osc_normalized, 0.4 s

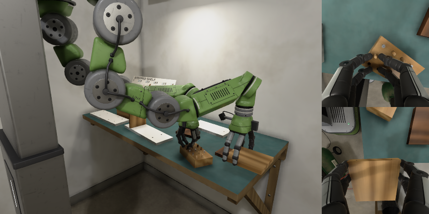R 459 -382 131, 0 0 -100, 100 2 0, 113, tips 19 -68 148, 18 62 148, -18 62 148, -18 -67 147. L 507 -109 52, 0 0 -100, 17 -98 0, 12, tips 18 14 146, 18 -14 146, -18 -14 147, -18 14 147. Base. Camera -219 -672 503, 67 69 -28, 72 -69 0

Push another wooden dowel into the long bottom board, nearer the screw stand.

[0.000, 0.000, 0.000, 0.000, 0.000, 0.000, -0.56, 0.000, 0.000, 0.000, 0.000, 0.000, 0.000, 0.000, 0.000, 0.000, 0.000, 0.000, 0.000, 0.000, 0.000, 0.000, 0.000, 0.000, 0.000, 1.00, 0.000, -0.020, 0.000, 0.000, 0.018, 0.000, 0.000, 0.030, 0.000, 0.000, -0.030, 0.000, 0.000, 0.000, 0.000]
